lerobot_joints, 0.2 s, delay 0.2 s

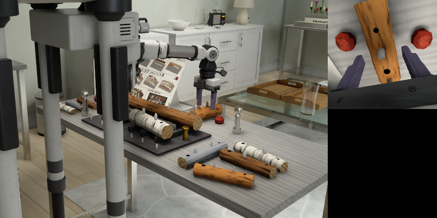R joints -51 92 98 68 85 83 -16, 849 187 62, 0 0 -100, -1 -100 0, 67. Torso joints 595. Base. Camera -425 -903 565, 65 69 -30, 73 -68 2
{"j1.pos": -50.7, "j2.pos": 92.1, "j3.pos": 97.9, "j4.pos": 67.7, "j5.pos": 84.9, "j6.pos": 83.3, "j7.pos": -16.0, "grip.pos": 61, "t1.pos": 594.6, "forward.pos": 0.0, "left.pos": 0.0, "turn_left.pos": 0.0}

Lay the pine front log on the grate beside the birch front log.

{"j1.pos": -50.3, "j2.pos": 89.0, "j3.pos": 100.0, "j4.pos": 67.0, "j5.pos": 86.9, "j6.pos": 80.2, "j7.pos": -15.9, "grip.pos": 61, "t1.pos": 594.7, "forward.pos": -0.2, "left.pos": 0.3, "turn_left.pos": 0.0}
